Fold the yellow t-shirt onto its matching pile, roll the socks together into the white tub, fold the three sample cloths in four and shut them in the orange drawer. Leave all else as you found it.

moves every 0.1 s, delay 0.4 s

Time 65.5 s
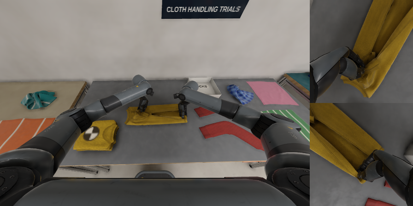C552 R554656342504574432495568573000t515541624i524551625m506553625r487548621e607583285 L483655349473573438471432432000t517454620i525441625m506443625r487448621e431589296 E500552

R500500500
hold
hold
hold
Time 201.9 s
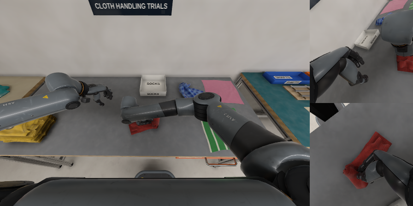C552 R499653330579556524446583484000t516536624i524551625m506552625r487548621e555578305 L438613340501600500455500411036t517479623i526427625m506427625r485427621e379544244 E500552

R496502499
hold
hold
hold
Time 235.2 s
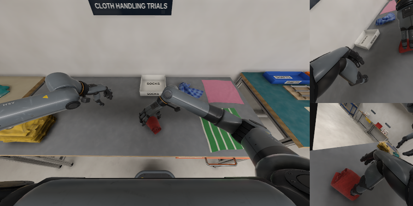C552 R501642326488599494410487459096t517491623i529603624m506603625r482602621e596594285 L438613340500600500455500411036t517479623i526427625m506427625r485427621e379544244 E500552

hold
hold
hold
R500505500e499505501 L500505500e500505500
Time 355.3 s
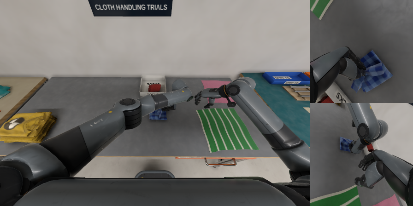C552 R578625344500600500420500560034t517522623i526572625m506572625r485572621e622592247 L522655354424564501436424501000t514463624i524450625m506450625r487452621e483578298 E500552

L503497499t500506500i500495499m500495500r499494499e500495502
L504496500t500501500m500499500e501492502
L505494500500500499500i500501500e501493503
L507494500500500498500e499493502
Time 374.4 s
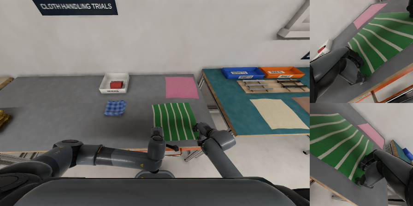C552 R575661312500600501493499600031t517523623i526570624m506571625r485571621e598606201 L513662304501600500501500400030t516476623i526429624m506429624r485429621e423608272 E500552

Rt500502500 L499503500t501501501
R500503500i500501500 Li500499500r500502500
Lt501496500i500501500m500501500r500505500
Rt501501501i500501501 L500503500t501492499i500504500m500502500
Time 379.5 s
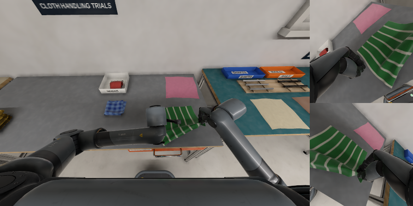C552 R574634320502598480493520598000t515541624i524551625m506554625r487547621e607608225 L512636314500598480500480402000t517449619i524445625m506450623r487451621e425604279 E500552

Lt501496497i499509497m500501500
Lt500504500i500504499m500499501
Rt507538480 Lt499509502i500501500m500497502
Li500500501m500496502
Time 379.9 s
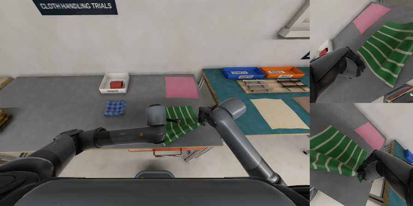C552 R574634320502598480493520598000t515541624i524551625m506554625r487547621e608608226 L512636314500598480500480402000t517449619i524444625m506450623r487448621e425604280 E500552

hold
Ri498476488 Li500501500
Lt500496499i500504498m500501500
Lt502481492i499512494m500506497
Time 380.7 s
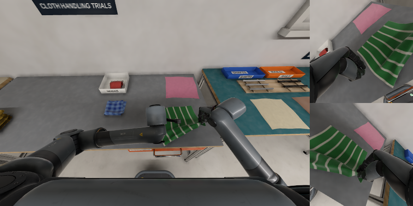C552 R574634320502598480493520598000t515541624i524551625m506555626r487547621e608608226 L512636314500598480500480402000t516457621i524446625m506447625r487448621e425604280 E500552

Lt501501499i500502500m500501499
Lt500507502i500497502m500499501
Li500498501
hold
Lt501494498i500505498m500503499
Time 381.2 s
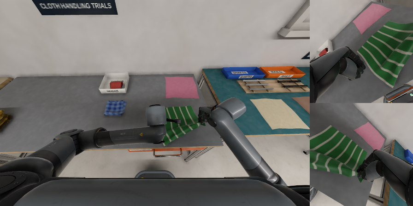C552 R574634320502598480493520598000t515541624i524551625m506555626r487547621e608608226 L512636314500598480500480402000t515453619i524446624m506447624r487448621e425604280 E500552

Lt503479491i499513494m500507496
Lt505470484i499519490m500510494
Lt504479490i499513494m500507496
Lt503488494i499508496m500505497
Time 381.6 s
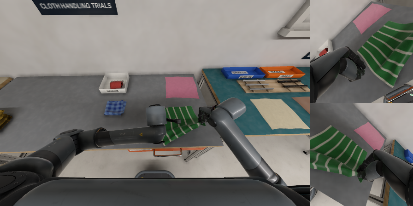C552 R574634320502598480493520598000t515541624i524551625m506555626r487547621e608608226 L512636314500598480500480402000t515459621i524444625m506446625r487448621e425604280 E500552

Lt502496498i500503499m500503499
Lt501504501i500499501m500501500
Lt500507502i500497502m500499501
Li500498501m500499500
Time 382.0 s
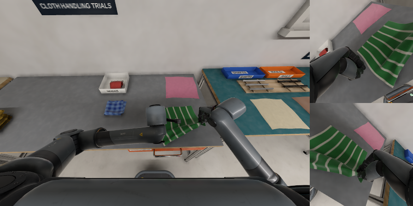C552 R574634320502598480493520598000t515541624i524551625m506555626r487547621e608608226 L512636314500598480500480402000t515452619i524447624m506447625r487448621e425604280 E500552

Li500499500
Lt501489496i499508497m500504498
Lt504475489i499516493m500508496
Lt505470484i499518491m500510495
Lt500508503i500499501m500501501
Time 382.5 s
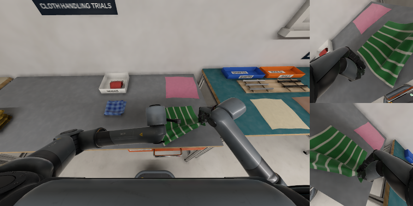C552 R574634320502598480493520598000t515541624i524551625m506555626r487547621e608608226 L512636314500598480500480402000t515458621i524444626m506446625r487448621e425604280 E500552

Lt500509503
Lm500501500
hold
Lt500501501
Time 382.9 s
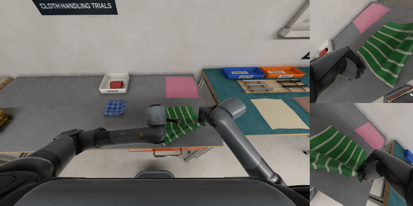C552 R574634320502598480493520598000t515541624i524551625m506555626r487547621e608608226 L512636314500598480500480402000t515452619i524448624m506447625r487448621e425604280 E500552

Lt501500501i500501500
Lm500501500
Lt501498501
Lt501496498i500505498m500503499
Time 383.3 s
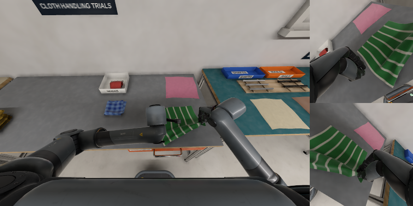C552 R574634320502598480493520598000t515541624i524551625m506555626r487547621e608608226 L512636314500598480500480402000t515461623i524446625m506447625r487448621e425604280 E500552

Lt503482492i499513495m500506497
Lt505469484i498520490m500510494
Lt505472485i499517491
Lt504481491i499512494m500506497
Lt503490495i499507497m500504498
Lt501498498i500503499m500501499
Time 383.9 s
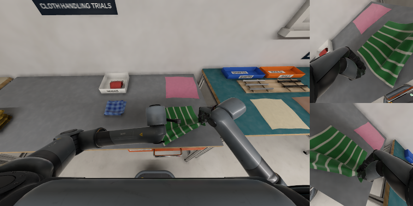C552 R574634320502598480493520598000t515541624i524551625m506555626r487547621e608608226 L512636314500598480500480402000t516458622i524450625m506450625r487448621e425604280 E500552

Lt501503500i500499500m500499500
Lt500503500
hold
hold
Li500501500m500501500
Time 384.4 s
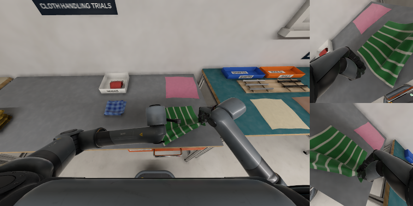C552 R574634320502598480493520598000t515541624i524551625m506555626r487547621e608608226 L512636314500598480500480402000t515457621i524449624m506449624r487448621e425604280 E500552

Lt502490497i499506498m500504499
Lt503477490i499514494m500508496
Lt504472486i499517492m500509495
Lt503481491i499512494m500506496
Lt502490496i499507497m500504498
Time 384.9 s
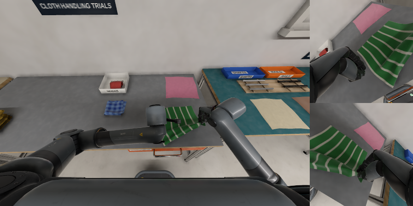C552 R574634320502598480493520598000t515541624i524551625m506555626r487547621e608608226 L512636314500598480500480402000t515460621i524448624m506449625r487448621e425604280 E500552

Lt501498499i500502499m500502499
Lt500505501i500499501m500500501
Li500499501
hold
hold
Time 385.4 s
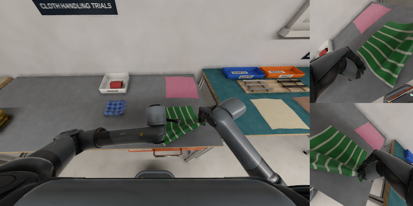C552 R574634320502598480493520598000t515541624i524551625m506555626r487547621e608608226 L512636314500598480500480402000t515455620i524449624m506449625r487448621e425604280 E500552

L502501497501499500500t500504501i500497500m500496500r500496501
L505503494503497500500t500513502i501487501m500488501r499491500
L508505492504496500500t500520501i502480501m500484500r498482500
L509507491504496500500t500517501i502482500m500483500r499486500
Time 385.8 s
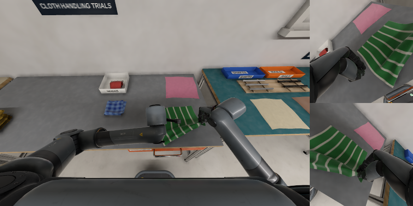C552 R574634320502598480493520598000t515541624i524551625m506555626r487547621e608608226 L512636314500598480500480402000t515460621i524448625m506448626r487448621e425604280 E500552

L509509491504495501500t501510500i501490499m500488499r499490500
L510510491505494501500m500494499r499494500
L510511491505495500500t501501500
L510512491504495500500
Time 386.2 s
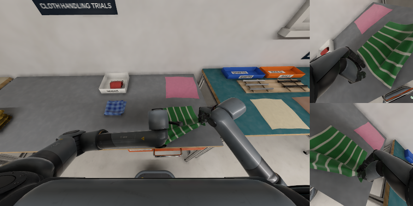C552 R574634320502598480493520598000t515541624i524551625m506555626r487547621e608608226 L514637312501599484504484401017t515471623i525436626m506438626r486439621e427605279 E500552

L509514492504495501500
L509514493504495501500t501499501i500501500
L509515494503495500500
L508516494503496500500
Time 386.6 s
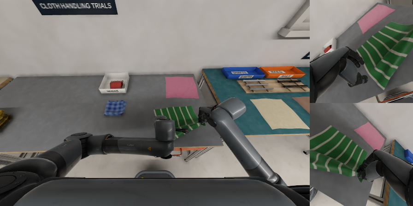C552 R574634320502598480493520598000t515541624i524551625m506555626r487547621e608608226 L518641308501600491511491401037t516481623i526426625m506427625r485427621e432608278 E500552

L507516495502497500500
L505515496502497500500e507502499
L505513497502497500500
L504511499
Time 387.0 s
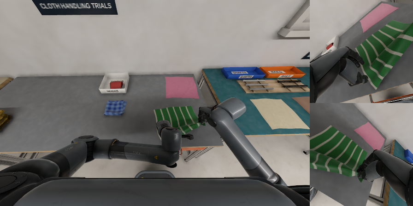C552 R574634320502598480493520598000t515541624i524551625m506555626r487547621e608608226 L522647305500600496519496402037t516480623i526427625m506427625r485427621e437611276 E500552

L502508499500499500500
L501503499
hold
hold
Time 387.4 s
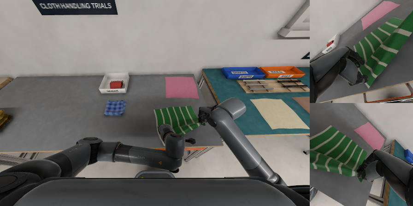C552 R574634320502598480493520598000t515541624i524551625m506555626r487547621e608608226 L525654304500600500524500403036t517480624i526427625m506427625r485427621e441612275 E500552

hold
L499502500
L499505500
L500508501
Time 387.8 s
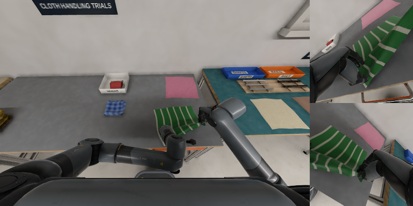C552 R574634320502598480493520598000t515541624i524551625m506555626r487547621e608608226 L526656303500600500525500403036t517480624i526427625m506427625r485427621e442613274 E500552

L500508501
L500507500
L500506500
L500504500
hold
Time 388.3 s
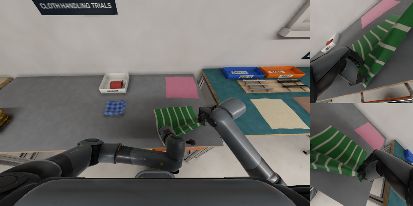C552 R574634320502598480493520598000t515541624i524551625m506555626r487547621e608608226 L525658304500600500525500403036t517480624i526427625m506427625r485427621e441613274 E500552

L500500500
hold
hold
L500502500
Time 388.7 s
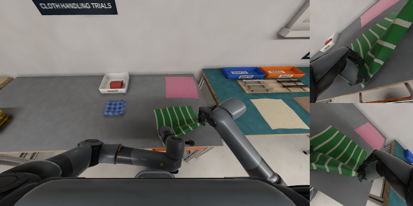C552 R574634320502598480493520598000t515541624i524551625m506555626r487547621e608608226 L525660304500600500525500403036t517480624i526427625m506427625r485427621e441613273 E500552

L500504500
L500506500
L500506500
L499506500
L499507500
L499506500i500500499
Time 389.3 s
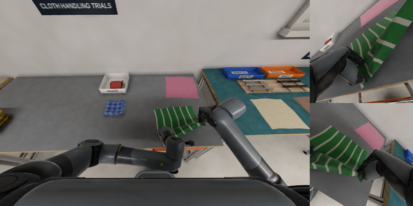C552 R574634320502598480493520598000t515541624i524551625m506555626r487547621e608608226 L526661304500600500525500403036t517480624i526427625m506427625r485427621e441613273 E500552

L499505500
L499504500
L499503500501500501500t502500500
hold
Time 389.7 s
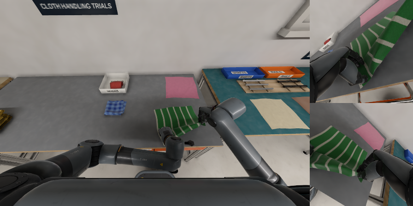C552 R574634320502598480493520598000t515541624i524551625m506555626r487547621e608608227 L526662304501600500525500403036t516480623i526427625m506427625r485427621e441613273 E500552

hold
L499503500
hold
hold
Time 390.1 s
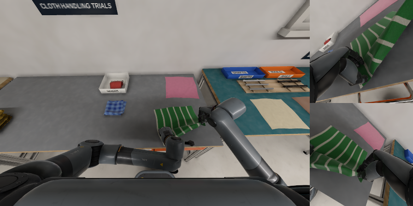C552 R574634320502598480493520598000t515541624i524551625m506555626r487547621e608608226 L526662304500600500524500403036t516480623i526427624m506427625r485427621e441613273 E500552

Lt501499501m500502500r500502500
Lt501495501i500503501m500505500r500506500
L499503501t500495500m500505500
L498503502t500494500i500504500m500505500r501506500
L498503503t500493500i499506500m500505500r501506500
L498503503i499506500m500505500r501506500
L498503503t501494500i499506500m500505500r501506500
L498503503t501493500i499506500m500505500r501506500
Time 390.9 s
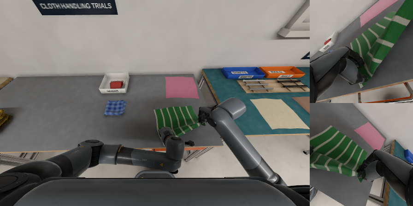C552 R574634320502598480493520598000t515541624i524551625m506555626r487547621e608608226 L526662304500600500524500403031t516478624i526429625m506431625r486432621e441613273 E500552

Lt501493500i499506500m500505500r501506500
L498503503t501493500i499506500m500506500r501506500
Lt501493499i499507499m500506499r501506499
L498503503t500493499i499507499m500506499r501506499
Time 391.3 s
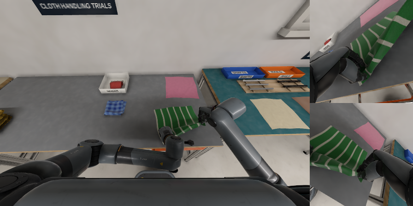C552 R574634320502598480493520598000t515541624i524551625m506555626r487547621e608608226 L525662305500600500524500403019t516472624i525436625m506437625r486439621e441613273 E500552

L499503503t500493500i499506500m500505500r501506500
L499503503t500498500i499506500m500504501
Lt501499499i499507498m500505500
L498504502t501493498i500506498m500502499
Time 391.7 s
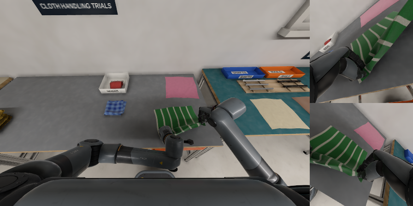C552 R574634320502598480493520598000t515541624i524551625m506555626r487547621e608608226 L525662306500600500524500403005t517465624i524444625m506444625r487446621e441613273 E500552

Lt502485496i499508497m500502498
L499503501t502477493i499512496m500503497
Lt503475492i499514495m500506497
Lm500506497
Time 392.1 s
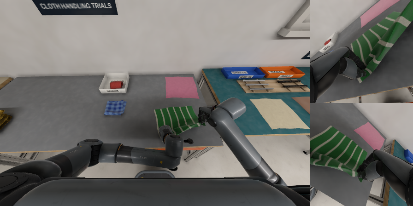C552 R574634320502598480493520598000t515541624i524551625m506555626r487547621e608608226 L525662306500600500525500403001t516465625i524447626m506449625r487452621e441613274 E500552

Lt503477491
Li499514495m500507497
hold
hold
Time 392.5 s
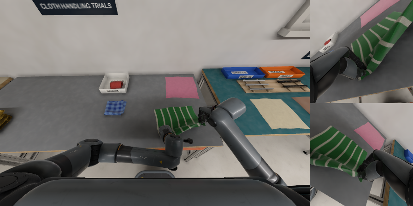C552 R574634320502598480493520598000t515541624i524551625m506555626r487547621e608608227 L525662307500600500525500403000t517463625i524448625m506447625r487452621e441613274 E500552

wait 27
L497497501
L494490501499501500500
L493485502499502500500
L493483502499502500500
L493482502499502500500
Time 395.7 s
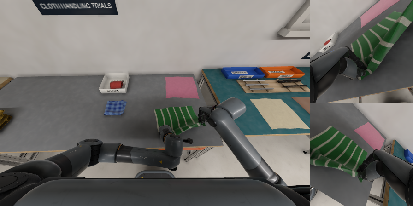C552 R574634320502598480493520598000t515541624i524551625m506555626r487547621e608608226 L525662307500600500524500403000t517462624i524448625m506448625r487452621e441613274 E500552

L492483503498502500500
L492483503497503500500e490494506
L492481504497503499500e491493506
L492480504496503499500e491494505
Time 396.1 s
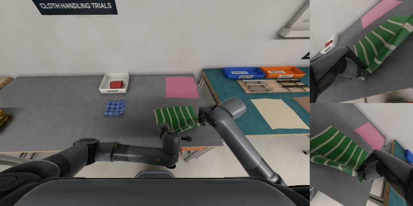C552 R574634320502598480493520598000t515542624i524551625m506555626r487547621e608608226 L522655307500600499522499402000t517462624i524448625m506448625r487452621e438612274 E500552

L492480504496503500500
L492479505495503500500
L492479506494504499500
L493482507493504499500
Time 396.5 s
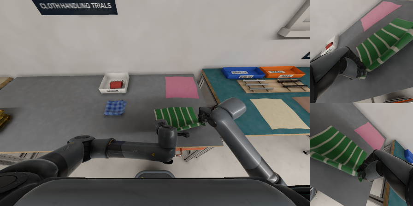C552 R574634320502598480493520598000t515542624i524551625m506555626r487547621e608608226 L518647309501600495518494402000t516462624i524448625m506448625r487452621e433610276 E500552

R500499501 L495486509492503499500
R500499507498500500500 L496490513492502499500
R501498514495500500500 L497493517492501500500
R500497523493499499500 L498495521491501500500
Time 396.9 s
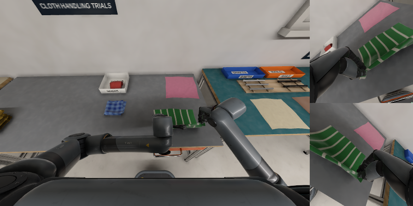C552 R574634320502598480493520598000t515542624i524551625m506555626r487547621e607608226 L515638311502599487513486402000t516462624i524448625m506448625r487452621e430607277 E500552

R500497530491499499500 L499496524491501499500e506492511
R500497532490499499500 L498497525491500499500e506492512
R500498530490499499500 L498499524491500499500e507493511
R500501526491499499500 L498502522491500499500
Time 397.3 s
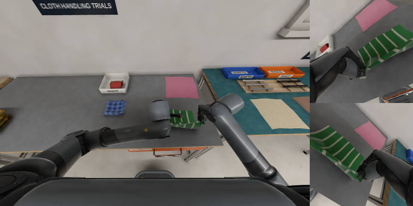C552 R574633324502597475493525597000t515542624i524551625m506555626r487547621e608608232 L514634317502597475510474404000t516462624i524448625m506448625r487452621e431606280 E500552

R500503523492499499500 L498504521492500499500
R500506521492499499500 L498507520493500500500
R500509520493500499500 L498509518493500500500
R500511519494500499500 L498511517493500499500
